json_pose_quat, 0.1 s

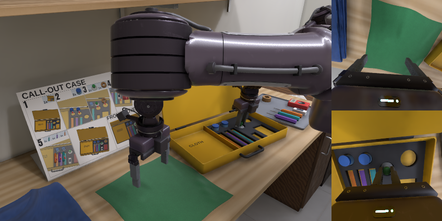R 420 -327 814, 15 -6 -99, -36 -93 0, 20. L 453 244 906, 0 0 -100, 0 -100 0, 110. Base. Camera 80 684 1365, 53 -72 -44, -80 -59 0
{"right": {"position": [0.420, -0.327, 0.814], "rotation": [0.015, 0.980, -0.182, 0.078], "gripper": 0.020}, "left": {"position": [0.453, 0.244, 0.906], "rotation": [0.001, 1.000, 0.000, -0.001], "gripper": 0.110}, "base": [0.000, 0.000, 0.000]}

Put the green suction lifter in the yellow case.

{"right": {"rotation": [0.016, 0.980, -0.182, 0.078], "gripper": 0.035}}
